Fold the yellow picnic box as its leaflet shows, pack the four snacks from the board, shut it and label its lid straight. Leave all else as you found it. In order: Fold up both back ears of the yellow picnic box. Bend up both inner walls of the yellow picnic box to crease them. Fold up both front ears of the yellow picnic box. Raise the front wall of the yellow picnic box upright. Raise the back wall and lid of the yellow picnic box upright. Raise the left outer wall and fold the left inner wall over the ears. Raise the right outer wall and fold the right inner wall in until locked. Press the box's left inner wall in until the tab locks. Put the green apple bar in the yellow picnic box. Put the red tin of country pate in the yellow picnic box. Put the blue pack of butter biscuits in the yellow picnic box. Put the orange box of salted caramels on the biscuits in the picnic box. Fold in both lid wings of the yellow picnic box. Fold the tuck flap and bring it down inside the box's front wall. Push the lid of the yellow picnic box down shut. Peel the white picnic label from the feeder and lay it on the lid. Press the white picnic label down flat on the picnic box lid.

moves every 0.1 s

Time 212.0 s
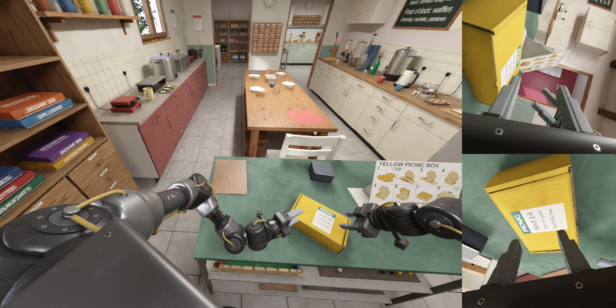C540 R617652329485588544432523431050e642564244 L575655336589513543509401511050e470614337 E532540

hold
hold
hold
hold
hold
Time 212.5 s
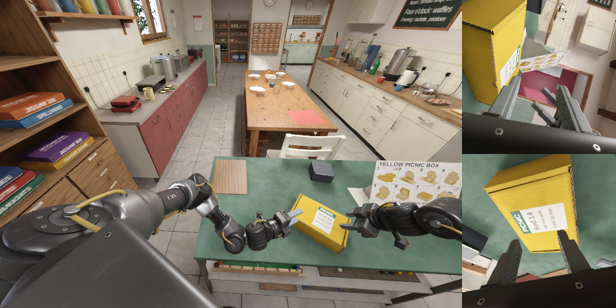C540 R617652329485588544432523431050e642564244 L575655336589513543509401511050e470614337 E532540

hold
hold
hold
hold
hold
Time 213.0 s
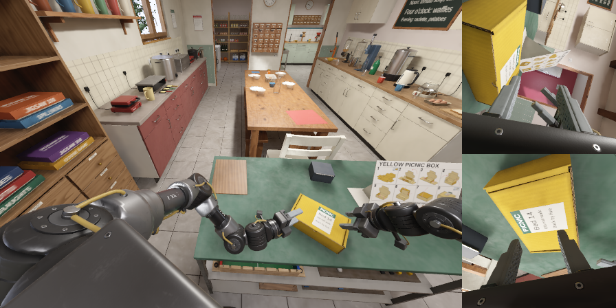C540 R617652329485588544432523431050e642564244 L575655336589512543509401511050e470614337 E532540

done
